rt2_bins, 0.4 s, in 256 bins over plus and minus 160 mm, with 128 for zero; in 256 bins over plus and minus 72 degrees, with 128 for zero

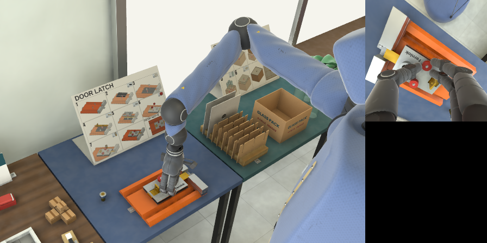R 607 -89 61, 0 -1 -100, -19 98 -1, 18, tips 0 -21 176, 15 19 178, -15 19 178. Base. Camera 73 861 1283, 37 -68 -64, -85 -52 7

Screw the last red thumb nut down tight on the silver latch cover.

0 128 128 133 128 128 128 221 128 127 128 128 129 128 128 130 128 128 128 128
